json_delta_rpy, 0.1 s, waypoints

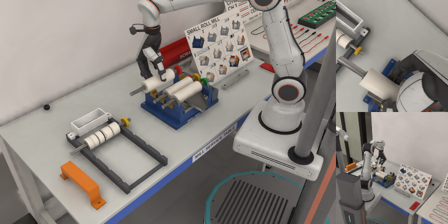R 548 141 996, -60 16 -78, 76 -19 -62, 43, tips 21 36 176, 34 100 178, 9 101 178, -15 61 79, -31 59 72. Base. Camera -81 1126 1762, 40 -67 -63, -86 -51 0

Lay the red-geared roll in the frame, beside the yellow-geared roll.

{"arm": {"position": {"x": 13.2, "y": -93.0, "z": -2.2}, "rotation": {"roll": 2.6, "pitch": 12.0, "yaw": 0.2}, "grip": 0.21, "thumb": {"thumb_x": 2.2, "thumb_y": 26.6, "thumb_z": -7.4}, "index": {"index_x": -1.6, "index_y": -15.8, "index_z": -3.8}, "middle": {"middle_x": -0.4, "middle_y": -14.9, "middle_z": -5.0}, "ring": {"ring_x": -0.4, "ring_y": 0.5, "ring_z": -0.3}, "little": {"little_x": 0.9, "little_y": -0.5, "little_z": 0.7}}, "base": {"forward": -0.3, "left": -0.9, "turn_left": 0.0}}
